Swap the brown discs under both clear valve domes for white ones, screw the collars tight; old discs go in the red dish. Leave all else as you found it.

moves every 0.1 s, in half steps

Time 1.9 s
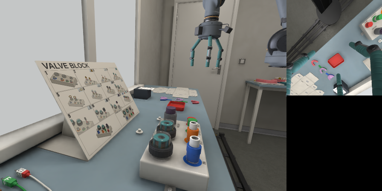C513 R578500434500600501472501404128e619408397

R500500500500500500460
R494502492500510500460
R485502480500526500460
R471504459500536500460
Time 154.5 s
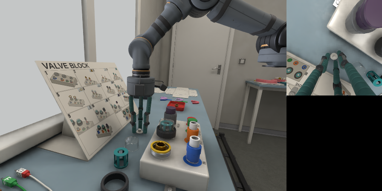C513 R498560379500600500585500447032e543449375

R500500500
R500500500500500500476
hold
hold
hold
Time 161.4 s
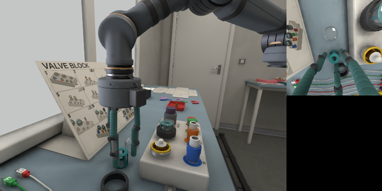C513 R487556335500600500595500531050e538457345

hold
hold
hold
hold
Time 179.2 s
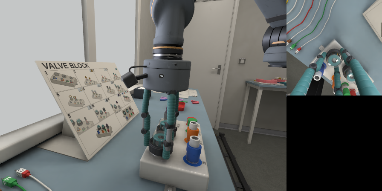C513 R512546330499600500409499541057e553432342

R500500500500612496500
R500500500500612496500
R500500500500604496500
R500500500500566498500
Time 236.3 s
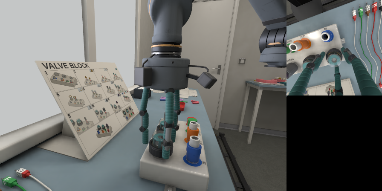C513 R512544330500600500514500401066e554433345

R500480500
R500488500
hold
hold
hold
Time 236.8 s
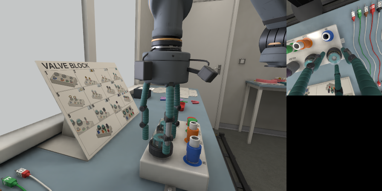C513 R512542330500600500514500401066e555432345

R500500500500500500468
hold
hold
hold
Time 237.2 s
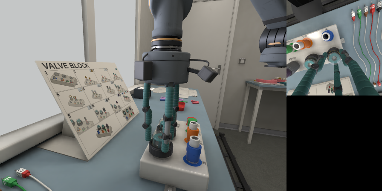C513 R512542330500600500514500401046e555432345

hold
R500500500500502500500
R500496500
R500492500500506500500
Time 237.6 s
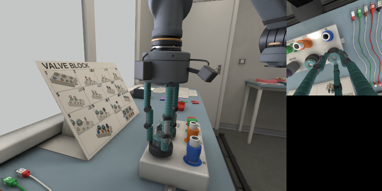C513 R512542330500600500513500401043e555432345

R500492500500530500500
R500492500502556500500
R500492500502568500500
R500492500502572502500
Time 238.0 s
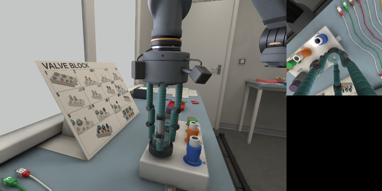C513 R512542330501600500473500404043e555432345

R500492500500572502500
R500492500500568500500
R500492500502542500500
R500492500502516500500
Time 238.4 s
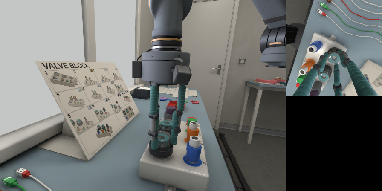C513 R512542330500600500439500421043e555431344

hold
hold
R500494500502532500500
R500494500502562500500
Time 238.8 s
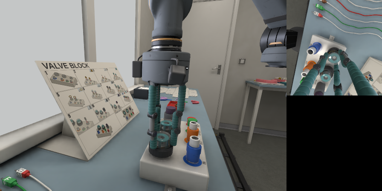C513 R512542330500600499427500432043e555431344

R500496500502574500500
R500498500502572500500
R500498500502546500500
R500498500502518500500
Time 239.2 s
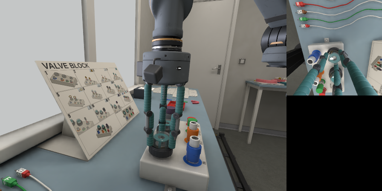C513 R512542330500600499407499464043e555430344

hold
hold
R500498500502506500525
hold
hold
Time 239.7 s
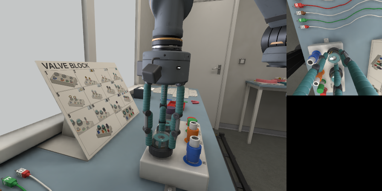C513 R512542330499600500406499466049e555430344

R502500500500500498500
hold
hold
R502502500
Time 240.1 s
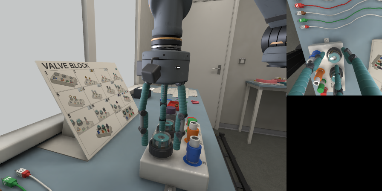C513 R512542330500600500406500466068e555430344

R502510500
R500520500
R500524500
R500522500
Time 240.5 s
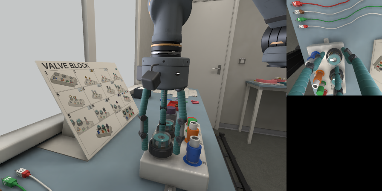C513 R512545330500600500406500466068e553432343

R500512500
hold
hold
R500500500500500500480
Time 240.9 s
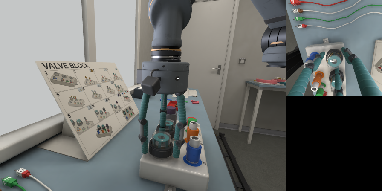C513 R512547330500600500406500466068e552433343

hold
hold
R500500500500502500500
hold
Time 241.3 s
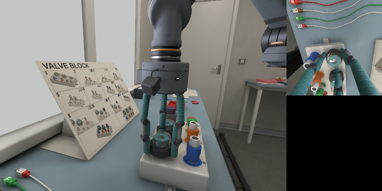C513 R512547330500600500406500466058e552433343

R500500500500506500500
R500500500500528500500
R500500498500554500500
R500500498502566500500e502504502
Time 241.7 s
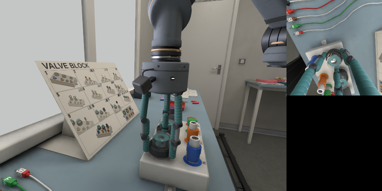C513 R512547330500600500400500490057e552433343

R500500498502566500500
R500500500502568500500
R500500500502568500500
R500500498502570500500
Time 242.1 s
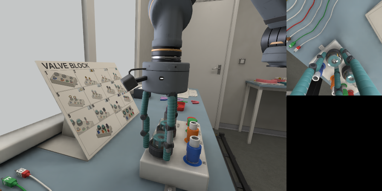C513 R512547330500600500405500531058e553433343

R500500500500574500500
R502500500500552500500
R500500500500524500500
hold
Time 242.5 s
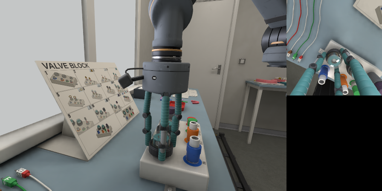C513 R512547330500600500416500555057e553433342

hold
R500500500500510500513
hold
hold
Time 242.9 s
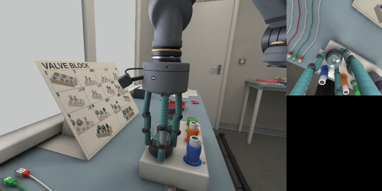C513 R512547330500600500418500557065e552433343

hold
hold
hold
R500492500
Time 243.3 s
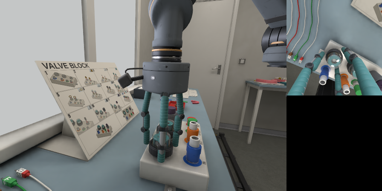C513 R512547330500600500419500558070e553433342

R500476500
R500454500
R498430500
R504414500500500500530
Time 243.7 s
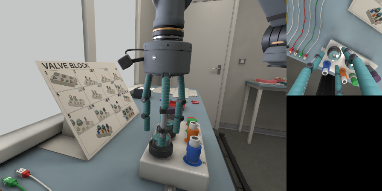C513 R512535330499600500419499558070e557428344

R516406502
R532412505
R546428507
R550448507
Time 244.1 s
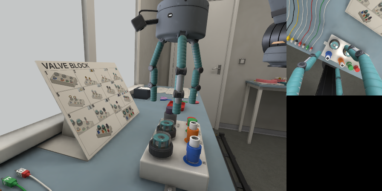C513 R520518331499600500419499559099e568418347

R542466505
R528482505
R512494502
hold
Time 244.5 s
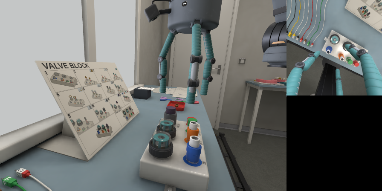C513 R525514332499600500419499559100e574414349

hold
hold
hold
hold
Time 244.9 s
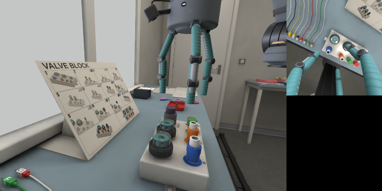C513 R524514332500600500419500559100e574414349

hold
hold
hold
hold
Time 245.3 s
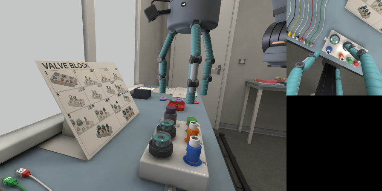C513 R524514332500600500419500559100e574415349

done
